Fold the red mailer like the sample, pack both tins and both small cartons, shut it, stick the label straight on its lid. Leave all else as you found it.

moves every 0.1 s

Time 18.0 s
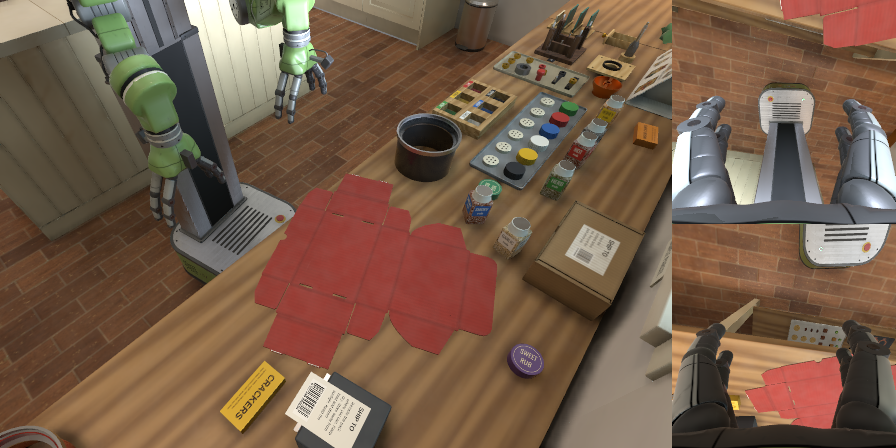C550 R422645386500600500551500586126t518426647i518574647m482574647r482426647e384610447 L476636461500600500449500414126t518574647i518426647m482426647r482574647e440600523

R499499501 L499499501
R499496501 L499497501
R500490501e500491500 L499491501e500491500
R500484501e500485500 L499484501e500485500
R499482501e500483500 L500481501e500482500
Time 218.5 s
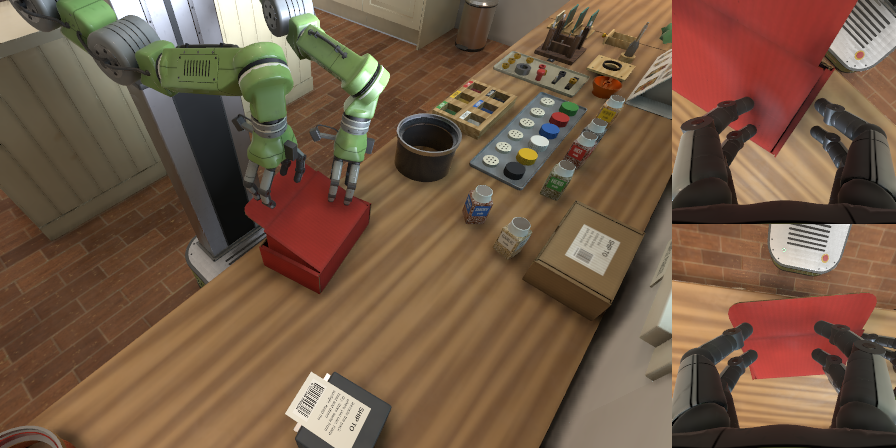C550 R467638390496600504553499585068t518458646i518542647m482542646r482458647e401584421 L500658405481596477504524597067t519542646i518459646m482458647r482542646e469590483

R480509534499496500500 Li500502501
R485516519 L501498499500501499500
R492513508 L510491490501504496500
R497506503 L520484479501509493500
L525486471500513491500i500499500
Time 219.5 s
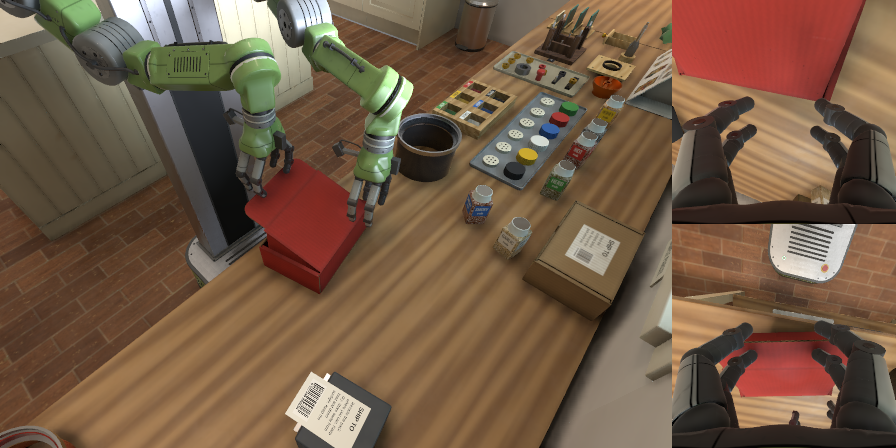C550 R461643399496600503550500587068t518458646i518542647m482542646r482458647e392586425 L516655385493598483542519589067t519542646i518459647m482458647r482542646e481588462

L508532485499510495500
L499545497
L493541505
L491528506
L493514505
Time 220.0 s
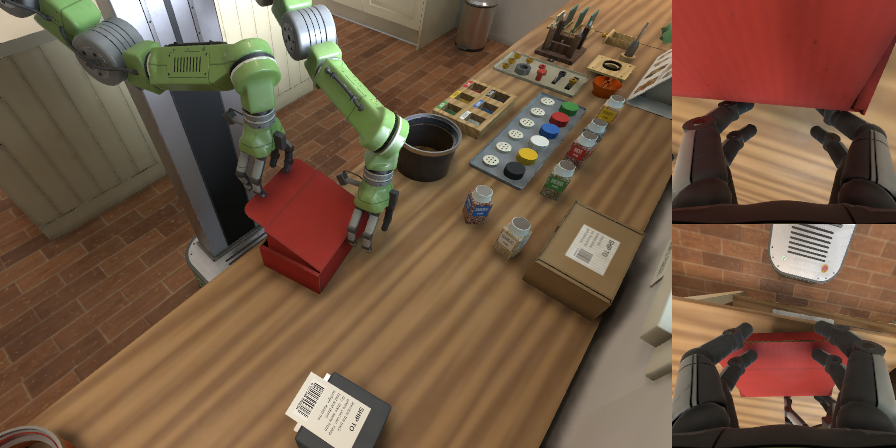C550 R461643399496600503550500587068t518458646i518542647m482542646r482458647e392586425 L517672382496598483551517585067t519542646i518458647m482458647r482542646e482592458

L497505503
hold
Lt500501500
hold
hold
R500500500
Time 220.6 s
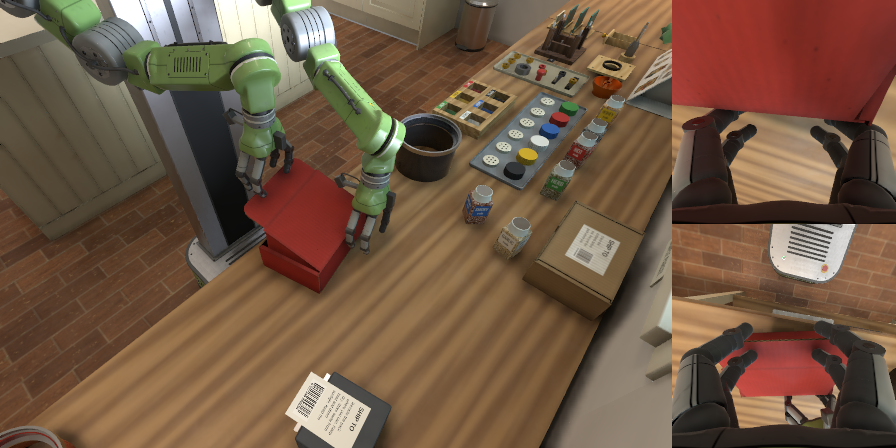C550 R461643399496600503550500587068t518458646i518542647m482542646r482458647e392586425 L516673382496598483550517585068t519542646i518458647m482458647r482542646e482593459

hold
Lt499500500
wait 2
R495511503
R492522505e492516503 Le500499500
R491528505
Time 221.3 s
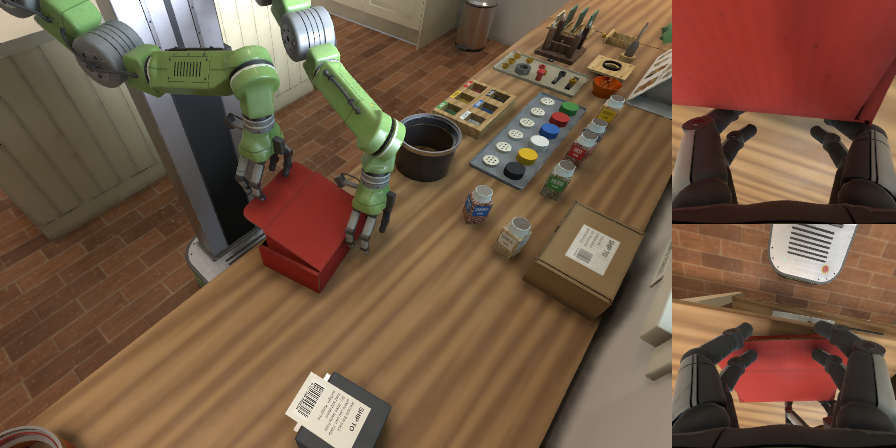C550 R460648400495600503550500587068t518458646i518542647m482542646r482458647e390589425 L516673382496598483550517585068t518542646i518458647m482458647r482542646e482593459

R493527504500499500500 Lt501500501
R494527504
R496528503
R499528501 Lt500499500
R503527499
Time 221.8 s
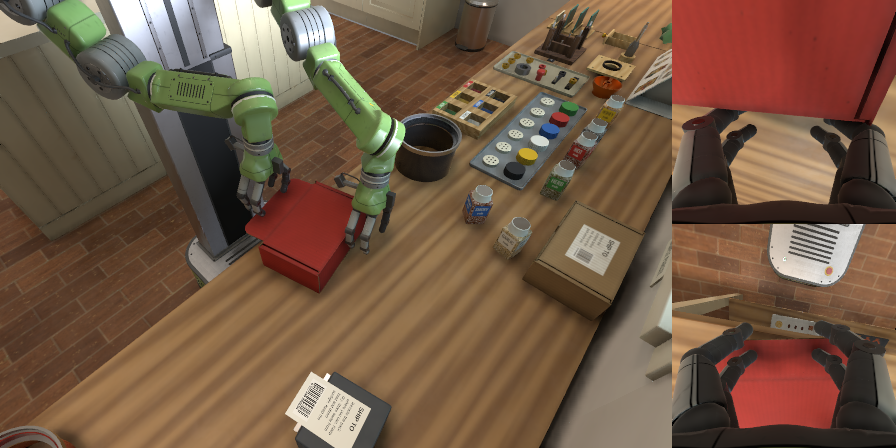C550 R458662401495600503549500587068t518458646i518542647m482542646r482458646e388595426 L516673382496598483550517585069t519542647i518458647m482458647r482542646e482593459

R507525497499500499500
R509524495499500498500
R507524496499500497500m500500501 Lt500500499
R504523498498500496500
R502523499
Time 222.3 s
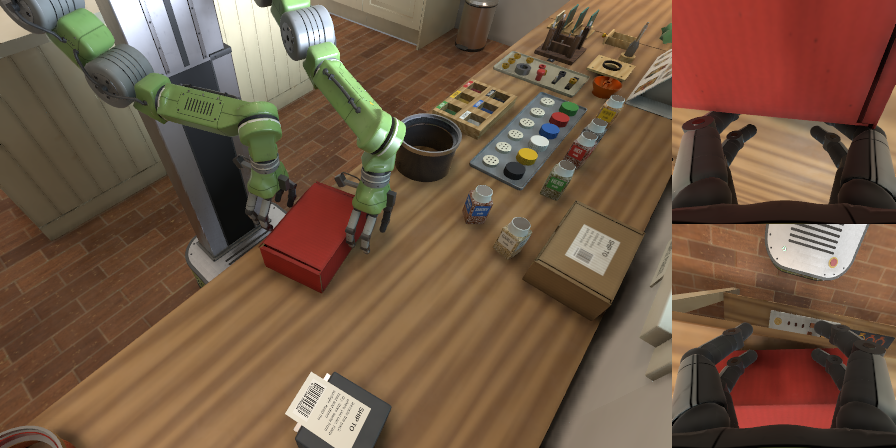C550 R460673400499600501549500587068t518458646i518542647m482542646r482458646e390600426 L517672382496598482550518585068t518542646i518458647m482458647r482542646e482593458

R503522499
R503514498
hold
Rm500500501
hold
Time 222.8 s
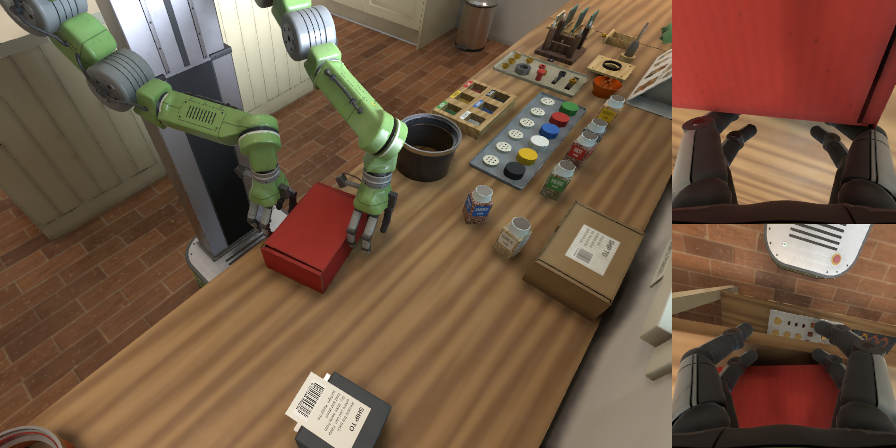C550 R460679399500600500548500587068t518458646i518542647m482543647r482458646e389602426 L517673382495598482550518585068t518542646i518458647m482458647r482542646e483593458

R503498499499501499500
R505491499498501496500 Lt500501501
R506482498496500494500m500499500
R506475498496500494500m500499500
R504473499497500495500 Li500499500
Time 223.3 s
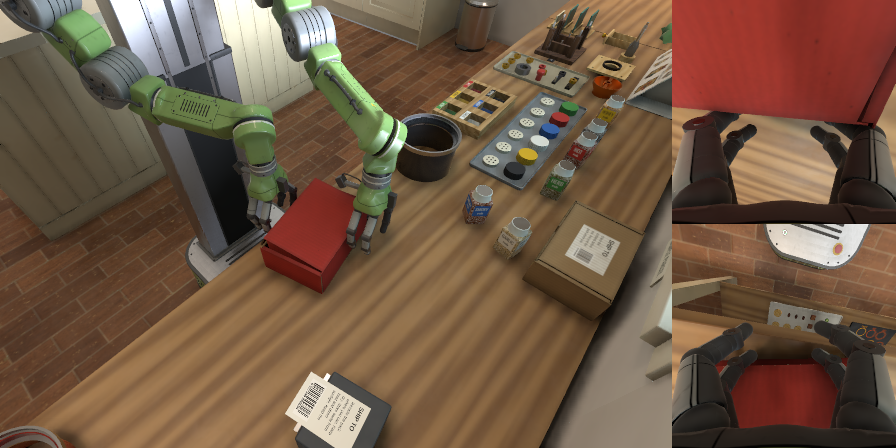C550 R462674399506600496548500588068t518458646i518542647m482542647r482458647e386601427 L517673382495598483550517585068t518543647i518459647m482458647r482542646e482593458

R503474499
R504474499500500500500 Lt500499500
R506475497501500502500m500499499
R508478496r500501500 Lt500499499
R513485493
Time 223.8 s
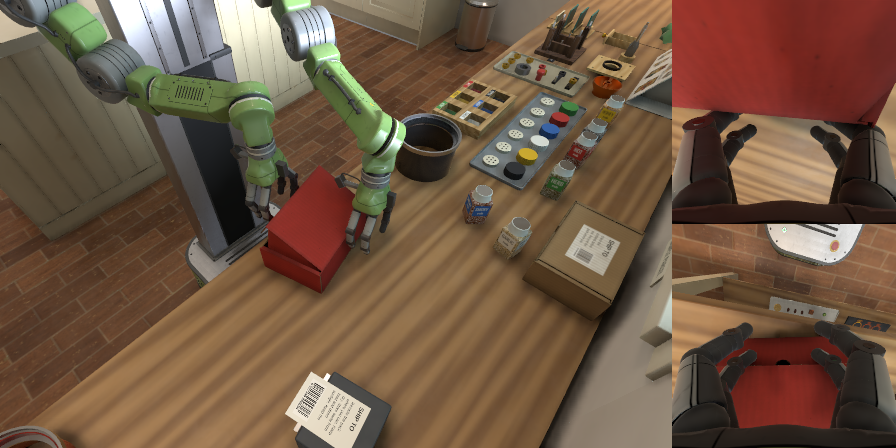C550 R464662398507600497548500588068t518458646i518542647m482541647r482457647e387597427 L517673382496598483550517585068t518542647i518458647m482458647r482542646e482593458

R518492491
R520498490
R518501491499500498500
R511508494498500496500 Li500498499
R504514498497500495500m500501500
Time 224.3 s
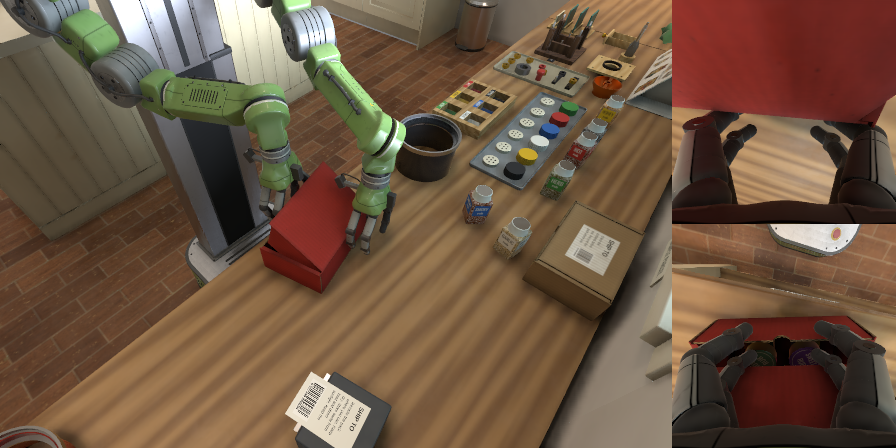C550 R472662393509599495548500588068t518458646i518542647m482541646r482458647e394598424 L517674382496598483550517585067t518542646i518459647m482458647r482542646e482593459

R500512501
R499504501499500498500r500501500 Lt500501500i500498500
hold
hold
Rr500501500 L503481500500499500500i500498500
